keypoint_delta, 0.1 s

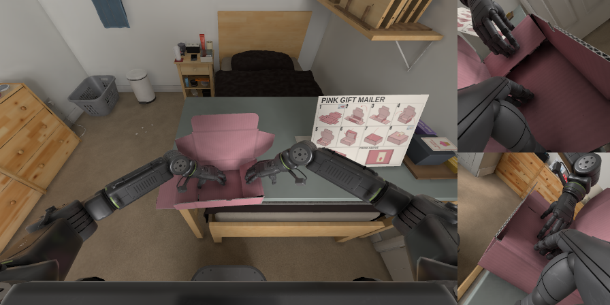R 121 576 309, -4 100 0, -100 -4 5, 81, tips 13 -10 103, 18 89 104, 3 90 105, -10 90 102, -24 88 86. L -68 623 321, 2 100 1, -98 3 -19, 81, tips 13 10 102, 18 -88 105, 3 -90 105, -11 -91 102, -23 -88 86. Base. Head 0 52. Camera 1436, 0 79 62, 100 0 0

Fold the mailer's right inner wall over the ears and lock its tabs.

R500502502497500499506501498t500503501i500499501m500498500r500499500l500499500 L502507500501499499492502498t500497500i500498499m499500502r500500500l500500500 B500500500
